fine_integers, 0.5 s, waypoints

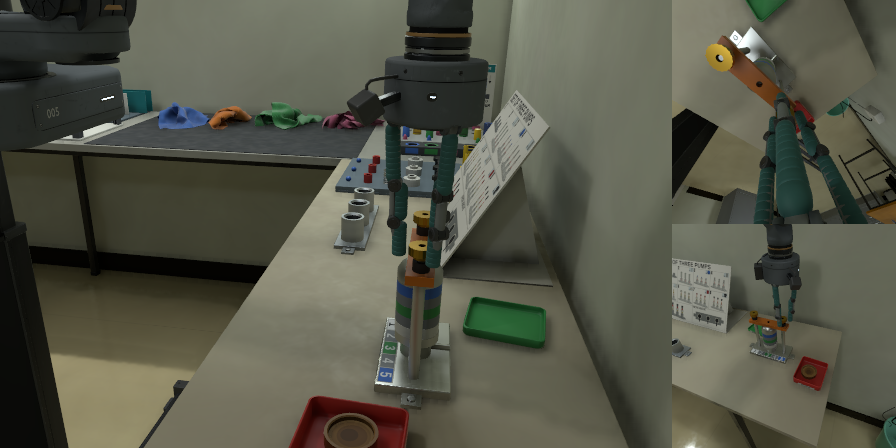R 651 -109 185, 0 0 -100, 100 -2 0, 36. Base. Camera 658 -694 429, -17 92 -36, 98 18 1
65078,-10912,18501,-22428,-21955,38,3564,0,0,0

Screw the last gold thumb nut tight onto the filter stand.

65076,-10934,18483,-18735,-25159,41,1969,-1,-22,0
